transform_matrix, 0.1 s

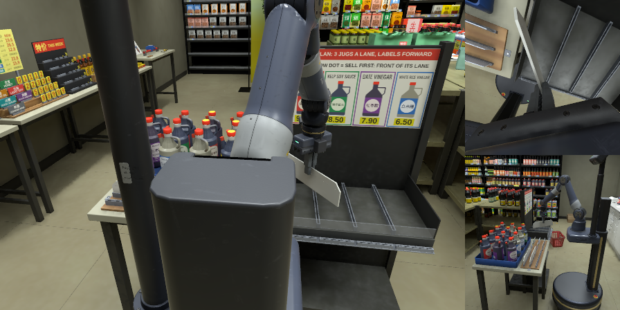R 448 -148 176, 0 0 -100, 59 -81 0, 3. Base. Camera -423 -52 642, 89 15 -44, 16 -99 -2
matrix: 0.807 0.590 -0.005 0.448 0.590 -0.807 -0.001 -0.148 -0.005 -0.002 -1.000 0.176; gripper: 0.003
base: 0.000 0.000 0.000

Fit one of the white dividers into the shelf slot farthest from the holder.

matrix: 0.901 0.433 -0.006 0.452 0.433 -0.901 0.000 -0.213 -0.005 -0.002 -1.000 0.171; gripper: 0.000
